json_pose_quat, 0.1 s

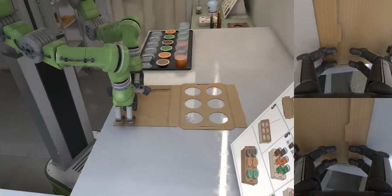R 505 -120 7, -8 18 -98, 41 -89 -20, 27, tips 18 -22 130, 18 21 130, -18 21 130, -18 -22 131. L 439 20 7, 9 -18 -98, 41 -89 20, 27, tips 18 22 131, 18 -21 130, -18 -22 130, -18 22 131. Base. Camera 964 -642 545, -48 67 -56, 85 53 -9
{"right": {"position": [0.505, -0.120, 0.007], "rotation": [0.098, -0.971, -0.216, 0.021], "gripper": 0.027, "thumb": [0.018, -0.022, 0.130], "index": [0.018, 0.021, 0.130], "middle": [-0.018, 0.021, 0.130], "ring": [-0.018, -0.022, 0.131]}, "left": {"position": [0.439, 0.020, 0.007], "rotation": [0.099, 0.971, 0.215, 0.024], "gripper": 0.027, "thumb": [0.018, 0.022, 0.131], "index": [0.018, -0.021, 0.130], "middle": [-0.018, -0.022, 0.130], "ring": [-0.018, 0.022, 0.131]}, "base": [0.000, 0.000, 0.000]}

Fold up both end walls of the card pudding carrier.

{"right": {"position": [0.507, -0.124, 0.010], "rotation": [0.093, -0.972, -0.216, 0.021], "gripper": 0.031, "index": [0.018, 0.025, 0.133], "middle": [-0.018, 0.022, 0.132], "ring": [-0.018, -0.023, 0.131]}, "left": {"position": [0.437, 0.024, 0.010], "rotation": [0.091, 0.972, 0.216, 0.020], "gripper": 0.030, "index": [0.018, -0.024, 0.132], "middle": [-0.018, -0.024, 0.132], "ring": [-0.018, 0.022, 0.130]}}
